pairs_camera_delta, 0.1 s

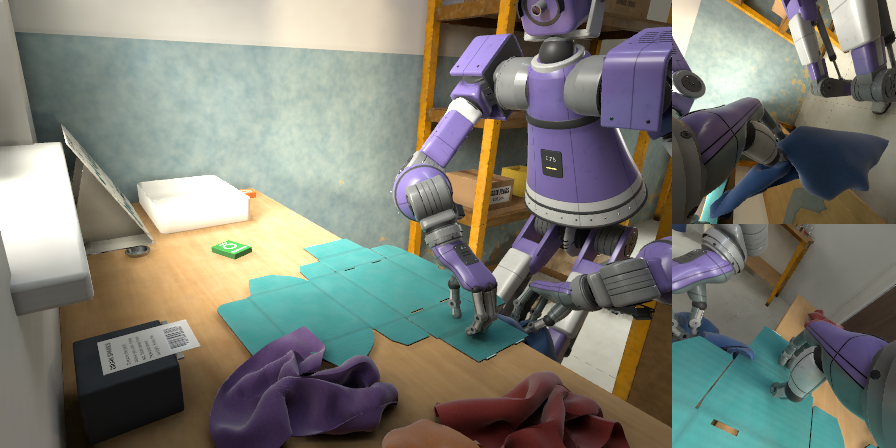R 232 166 751, -2 95 33, 57 28 -77, 30, tips 16 23 124, 21 66 125, 4 69 125, -13 72 122. L 384 211 863, -49 80 34, 11 44 -89, 0, tips 8 -39 124, 21 -49 125, 9 -55 129, -13 -47 122. Base. Camera 1155, 2 -94 -33

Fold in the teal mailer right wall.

R: position x=-2 y=+17 z=+9 rotation rx=+0.2 ry=+0.1 rz=+0.0 grip=-2 thumb thumb_x=-1 thumb_y=+3 thumb_z=+0 index index_x=+0 index_y=+2 index_z=+1 middle middle_x=+0 middle_y=+0 middle_z=+0 | L: position x=+0 y=+1 z=+0 rotation rx=+0.1 ry=+0.2 rz=-0.4 thumb thumb_x=+11 thumb_y=-33 thumb_z=-15 index index_x=-3 index_y=+19 index_z=-10 middle middle_x=-5 middle_y=+17 middle_z=-9 ring ring_x=+0 ring_y=+0 ring_z=+0 | base forward=+0 left=+0 turn_left=+0.0
